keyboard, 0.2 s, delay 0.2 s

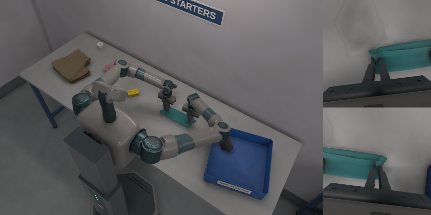R 240 1543 1105, 1 100 0, 83 0 -56, 11. L 67 1543 1220, 0 100 0, 83 0 -55, 14. Base. Camera 1565, 2 78 63, 100 -2 0

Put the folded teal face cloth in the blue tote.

R> a2 w1 x7 L> d2 s1 x8
